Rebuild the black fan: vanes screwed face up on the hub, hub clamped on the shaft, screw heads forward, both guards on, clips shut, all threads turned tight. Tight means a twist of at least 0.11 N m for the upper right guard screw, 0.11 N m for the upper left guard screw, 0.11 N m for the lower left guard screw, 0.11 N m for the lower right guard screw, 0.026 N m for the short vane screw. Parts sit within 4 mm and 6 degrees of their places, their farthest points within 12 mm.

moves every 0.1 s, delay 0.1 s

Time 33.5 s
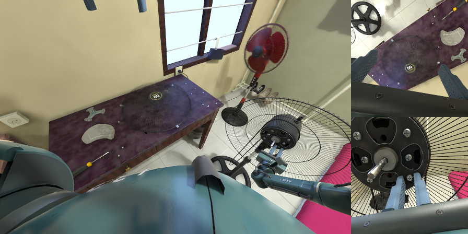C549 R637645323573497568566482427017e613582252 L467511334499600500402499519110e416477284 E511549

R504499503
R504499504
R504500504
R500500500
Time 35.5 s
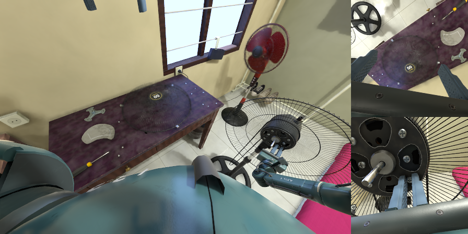C549 R639645324573498568567491427010e613582252 L467511334499600500402499519110e416477284 E511549

R501500500501500501510
R501500500501500501507
hold
hold
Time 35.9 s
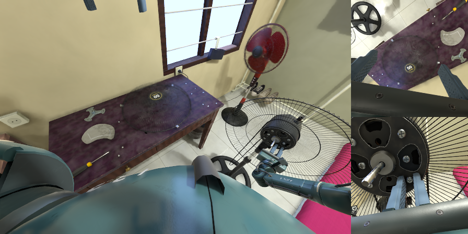C549 R639645324573497568568493427018e613582252 L467511334499600500402499519110e416477284 E511549

hold
hold
R498501498497501497500
R495502497494501495500
R489504501494500495500
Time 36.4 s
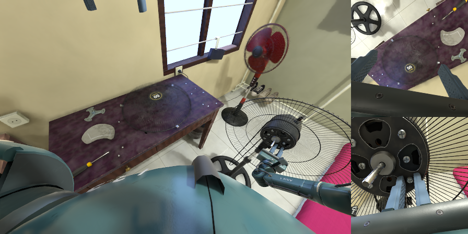C549 R638645324574497568567491426017e613582252 L467511334499600500402499519110e416477284 E511549

R485505508496500497500
R482506514498500498500
R482505517
R482500519
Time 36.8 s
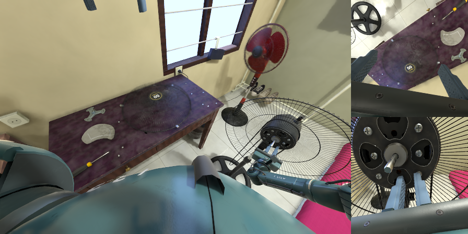C549 R633647326574497568566483427017e610585255 L467511334499600500402499519110e416477284 E511549

R484495520
R487493517
R490495513
R495497507
